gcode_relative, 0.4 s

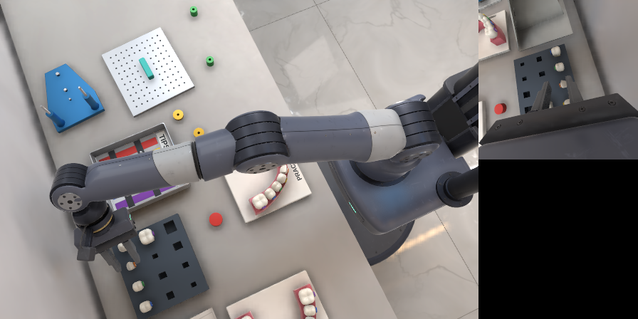R 715 -4 951, -1 60 -80, 100 1 -1, 32. Base. Camera 512 128 1868, -11 -25 -96, -91 41 0

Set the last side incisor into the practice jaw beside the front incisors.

G91 G1 X5.2 Y1.4 Z-8.9 A0.3 B0.1 C-0.2 S31.7
